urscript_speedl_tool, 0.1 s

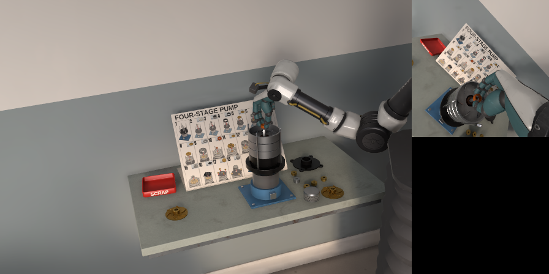R 144 595 1338, 0 100 0, -45 0 89, 14, tips 15 30 124, 24 59 125, 7 60 125, -10 40 59, -21 40 54. Base. Camera 880, -4 43 90, 100 9 0

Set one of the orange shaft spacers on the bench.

speedl(in_tool([0.000, 0.007, -0.022, 0.00, 0.00, 0.00]), a=5)
rq_move(254)
set_thumb([0.000, 0.000, 0.000])
set_index([0.000, 0.000, 0.000])
set_middle([0.000, 0.000, 0.000])
set_ring([0.000, 0.000, 0.000])
set_little([0.000, 0.000, 0.000])
set_base([0.000, 0.000, 0.00])
